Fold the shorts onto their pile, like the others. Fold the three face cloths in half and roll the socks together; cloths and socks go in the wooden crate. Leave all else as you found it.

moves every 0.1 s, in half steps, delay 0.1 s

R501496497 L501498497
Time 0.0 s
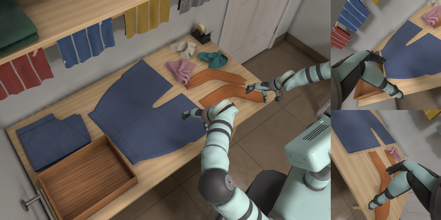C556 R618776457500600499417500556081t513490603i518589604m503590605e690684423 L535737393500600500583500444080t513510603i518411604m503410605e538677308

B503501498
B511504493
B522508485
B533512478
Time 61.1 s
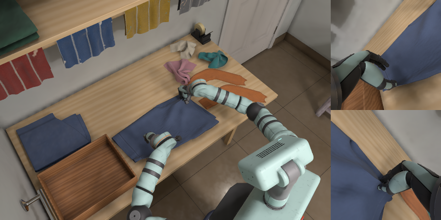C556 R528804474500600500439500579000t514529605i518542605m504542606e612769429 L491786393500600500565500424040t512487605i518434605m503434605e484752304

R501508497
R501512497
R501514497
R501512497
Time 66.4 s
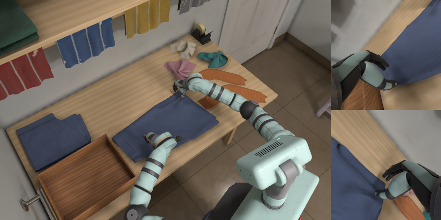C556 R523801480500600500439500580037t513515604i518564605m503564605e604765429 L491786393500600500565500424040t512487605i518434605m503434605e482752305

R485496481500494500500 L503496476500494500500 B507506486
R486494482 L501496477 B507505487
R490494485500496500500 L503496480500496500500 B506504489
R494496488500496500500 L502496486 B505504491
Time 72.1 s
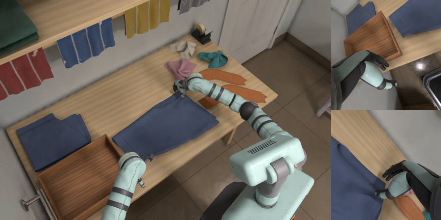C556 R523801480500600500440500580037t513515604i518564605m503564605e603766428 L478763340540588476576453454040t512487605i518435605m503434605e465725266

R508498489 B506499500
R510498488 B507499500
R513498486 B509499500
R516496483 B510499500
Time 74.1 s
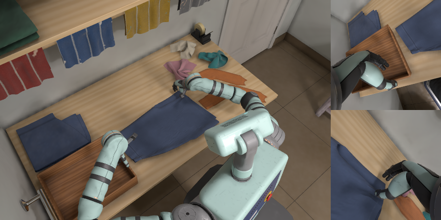C556 R523801480500600500440500580037t513515604i518564605m503564605e609773447 L462763361540588476576453455040t512487605i518435605m503434605e449725287

R506496490 B504499500
R505496493 B502500500
R506496495
R503496496 B500501498
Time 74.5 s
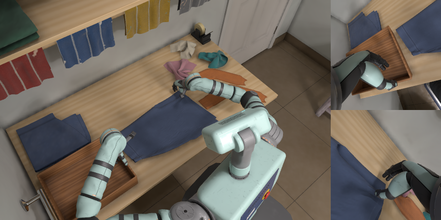C556 R523801480500600500440500580037t513515604i518564605m503564605e609773449 L461763362540588476576453455040t512487605i518435605m503434605e447725288

R496496497500498500500 B500502496
R490498498 B501503493
R485498497500496500500 B501504491
R482496496500494500500 B500506489
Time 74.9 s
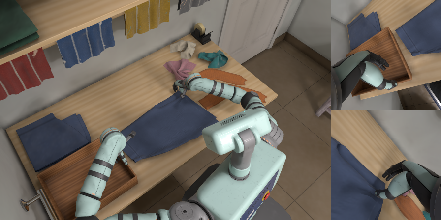C556 R523801480500600500440500580037t513515604i518564605m503564605e609773448 L460763363540589475575453453040t512487605i518435605m503434605e446725290

R479496495500494500500 B500507486
R478494493500494500500 B501508484
R475496495500492500500 B501509482
R471498497500492500500 B501509481
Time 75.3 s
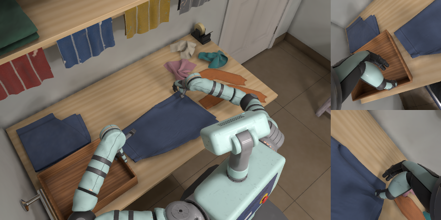C556 R523800480500600499439501580037t513515604i518564605m503564605e608773445 L460763366538589474573454450040t512487605i518435605m503434605e443725293

R470496495501492502500 B501510479
R470496495501492502500 B501511478
R469496493500490500500 B501511478
R468496494500490500500 B501511478
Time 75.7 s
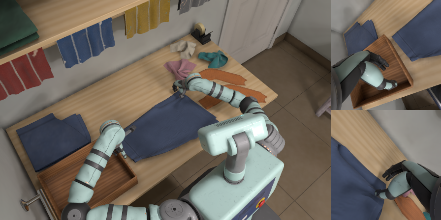C556 R523801480500600499439501580037t513515604i518564605m503564605e607773440 L459763371537588471570453445040t512487605i518435605m503434605e437725299

R468498494500492500500 B501511478
R468496494501492502500 B501511478
R469496493501490502500 B501511478
R470496495502490499500 B501511479
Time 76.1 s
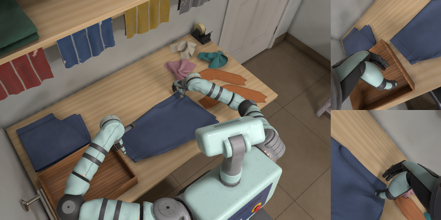C556 R522801480500600499439500579037t513515604i518564605m503564605e604773436 L459763376535588469566453441040t512487605i518435605m503434605e432725306

R473496496500492500500 B501510480
R475496495500494500500 B501509482
R478496496501494502500 B501508484
R482498496501494502500 B500507485
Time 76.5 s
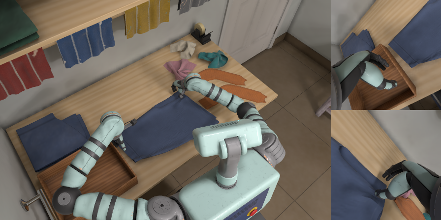C556 R521801480500600500439501579037t513515604i518564605m503564605e602772431 L459763380533588467562453437040t512487605i518435605m503434605e428725312

R485496497500494500500 B500506487
R489496497500496500500 B501505490
R492498497500498500500 B501503493
R495498498500498500500 B500502496
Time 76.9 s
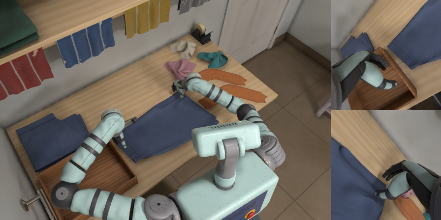C556 R522800480500600500439500579037t513515604i518564605m503564605e601771429 L459763382531589466560453435040t512487605i518435605m503434605e425725316

R499496498
hold
hold
hold
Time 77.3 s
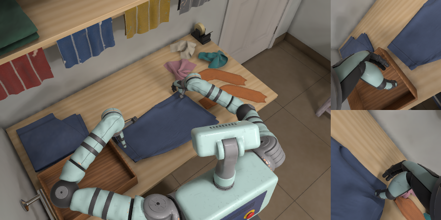C556 R521800480500600500439500579037t513515604i518564605m503564605e601771428 L459763383531588465559453434040t512487605i518435605m503434605e425725317

hold
R489490483t500496500i500504500m500504500 L485490506505500504500
R473482466500498500500 L470482511510500511500
R466476457 L461478511513502511500
R464476453500498500500 L457476513515502512500
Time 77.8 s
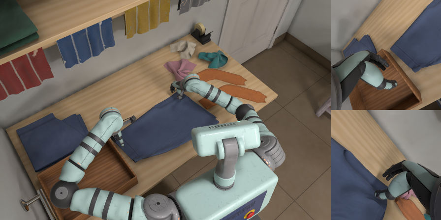C556 R518799476500600500438500579042t513512604i518567606m503567605e599771428 L455762385528591469561458433040t512487605i518435605m503434605e425725316

R461476451500498500500 L455476517517500516500
R456476446500496500500 L454476520517500516500
R454478443 L454476520518502518500
R452480437500498500500 L453476518521502518500
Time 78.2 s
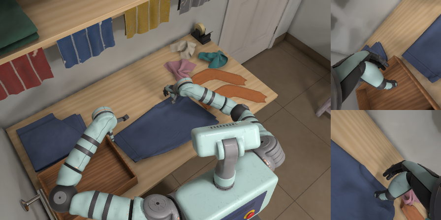C556 R509794466500600500437500578044t513511604i518568605m503568605e593771428 L445757389518596480564473428040t512487605i518435605m503434605e424725313

R450482434500496500500 L453476518521500518500
R447486433 L454478520522500520500
R445490429501498502500 L458480520519502519500
R443494426501496502500 L460482519516500514500
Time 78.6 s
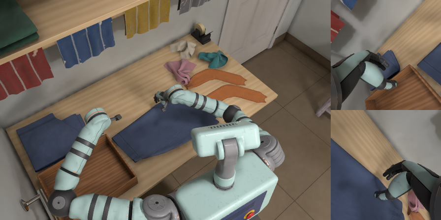C556 R497791451501600500435500576044t513511604i518568605m503568605e583771426 L433753394504600495566494425040t512487605i518435605m503434605e424727310

R440498421498496501500 L463482519514500510500e499522507
R439500417 L465484519513500511500e499522507
R439500417500498500500 L467486519511498512500
R440500416500496500500e441482474 L469486518510498511500
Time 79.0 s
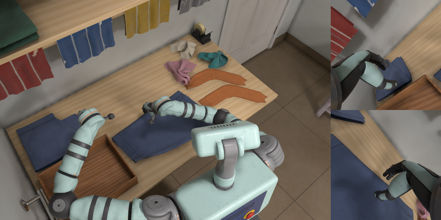C556 R483791434500600500434500575044t513511604i518568605m503568605e570772420 L423750399495600506565508425040t512487605i518435605m503434605e423731310

R442502420e447472480 L473486517512500510500
R448504426499496503500e448480473 L476488515512500510500
R454506434e453490466 L478490514510498511500
R461506442500498500500 L481490512509498509500
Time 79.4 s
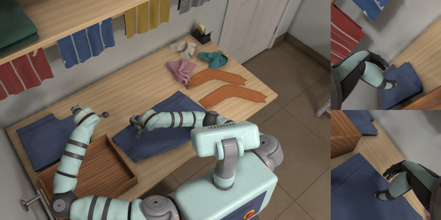C556 R470792417500600500432500573044t513511604i518568605m503568605e557768414 L416747403488598514565519426040t512487605i518435605m503434605e423733310

R468508451500498500500 L484492508509500509500
R472512460 L488494506509500509500
R479526468 L491494505508500507500
R484542474e488498486 L493492504507500505500
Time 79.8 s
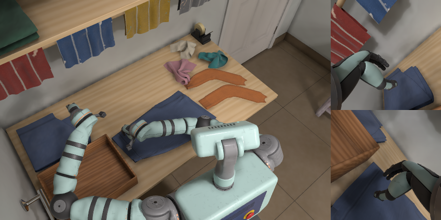C556 R461795406501600500431500573044t513511604i518568605m503568605e549767407 L411746406481596521564528428040t512487605i518435605m503434605e423735310

R487550480e490486498 L495494503505500506500
R492546484e491482500 L496496502505500504500
R498526492e496488500 L501496502504500503500
hold
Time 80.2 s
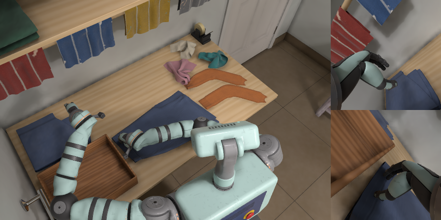C556 R458806401500600500431500573044t513511604i518568605m503568605e546765405 L409746407478594525563533430040t512487605i518435605m503434605e423736309

L504496498
R503496501500498500500
hold
hold
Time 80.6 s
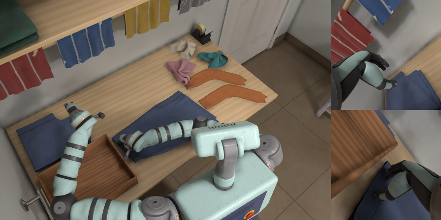C556 R457807401500600500431500572044t513511604i518568605m503568605e546764405 L409746407477594525563534430040t512487605i518435605m503434605e423736309

R504496498
hold
L504496500
L505494502
hold
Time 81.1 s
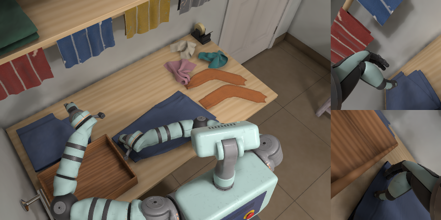C556 R457807401500600500431500572044t513511604i518568605m503568605e546764405 L409746407477594525563534430040t512487605i518435605m503434605e423736309

L504496498
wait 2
R502500499
R502508499
R504512500
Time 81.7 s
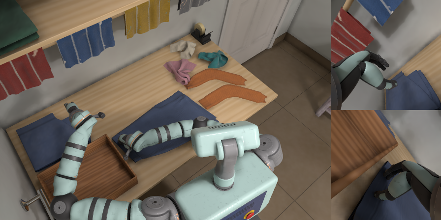C556 R457808401500600500431500572044t513511604i518568605m503568605e546764405 L409746407477594525563534430040t512487605i518435605m503434605e423736309

R504508500
R504502498
R504502498t500499500
hold
